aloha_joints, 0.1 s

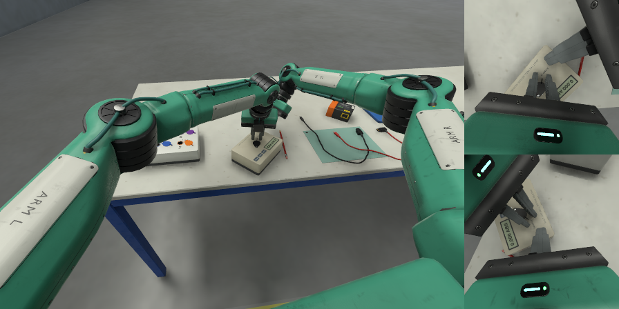R joints 94 38 -110 56 -40 84 -103, 703 -283 926, -24 57 -79, 92 39 0, 0. L joints 94 -21 -104 43 94 -72 44, 664 -254 924, 21 -8 -97, -36 -93 0, 16. Torso joints 595. Camera 134 -23 1389, 69 -18 -70, -25 -97 0
[1.639, -0.374, -1.813, 0.759, 1.645, -1.261, 0.774, 0.14, 1.637, 0.667, -1.914, 0.985, -0.694, 1.460, -1.797, 0.00, 0.595]

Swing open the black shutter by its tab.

[1.638, -0.375, -1.811, 0.754, 1.646, -1.264, 0.770, 0.15, 1.633, 0.665, -1.916, 0.985, -0.697, 1.454, -1.798, 0.00, 0.594]
